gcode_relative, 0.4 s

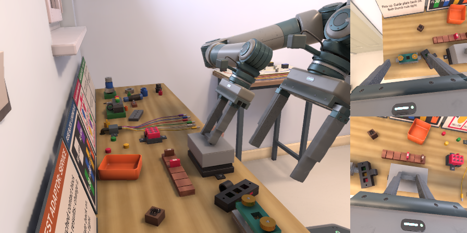R 594 14 92, 51 5 -86, 11 -99 0, 49. L 541 301 170, 50 6 -86, 13 -99 0, 128. Camera 794 761 435, -13 -93 -34, -99 15 -3

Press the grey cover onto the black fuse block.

T1 G91 G1 X-0.9 Y0.3 Z-11.0 A0.0 B0.0 C0.0 S38.9
